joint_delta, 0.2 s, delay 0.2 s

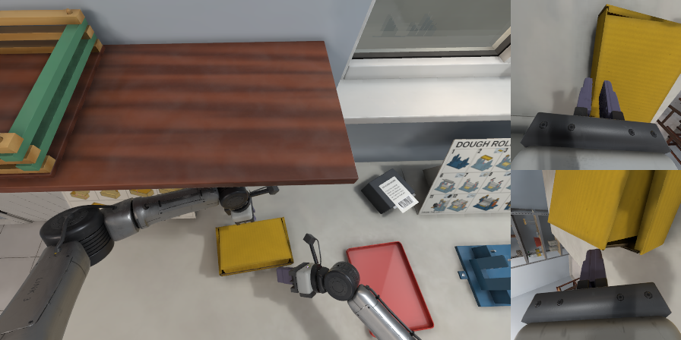R joints -13 31 -32 114 63 -52 5, 265 -77 93, 10 80 -59, 32 -58 -75, 0. L joints 51 24 -84 93 64 -71 -14, 434 21 126, -9 -24 -97, -99 -12 12, 16. Torso joints 517. Base. Head 0 63. Camera 223 0 846, 45 0 -89, 0 -100 0

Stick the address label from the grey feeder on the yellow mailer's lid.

R462531525556440514528501 L453614517656434579529554 B500500500
